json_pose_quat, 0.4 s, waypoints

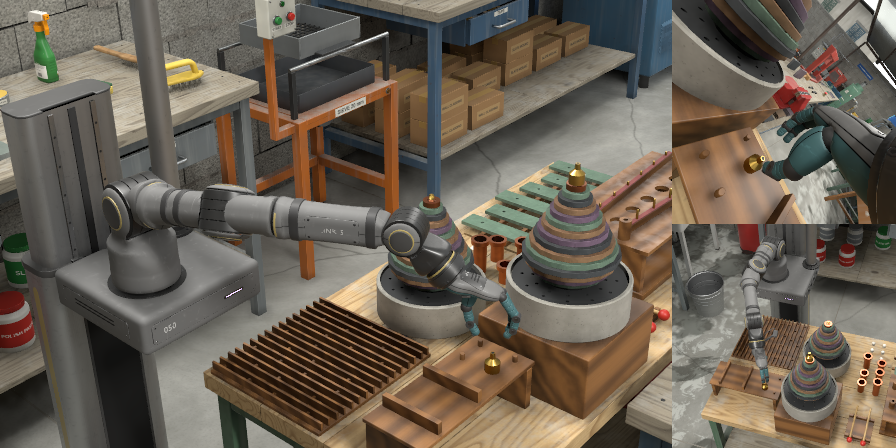R 723 190 164, 15 8 -99, 89 43 17, 40, tips 13 13 104, 20 65 105, 5 65 105. Base. Camera 1501 -949 1089, -62 63 -47, 73 68 -4
{"arm": {"position": [0.723, 0.190, 0.164], "rotation": [0.042, 0.531, 0.843, 0.071], "gripper": 0.040, "thumb": [0.013, 0.013, 0.104], "index": [0.020, 0.065, 0.105], "middle": [0.005, 0.065, 0.105]}, "base": [0.000, 0.000, 0.000]}

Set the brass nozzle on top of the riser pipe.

{"arm": {"position": [0.728, 0.188, 0.137], "rotation": [0.049, 0.534, 0.841, 0.075], "gripper": 0.039, "thumb": [0.013, 0.014, 0.104], "index": [0.020, 0.064, 0.105], "middle": [0.005, 0.064, 0.105]}}
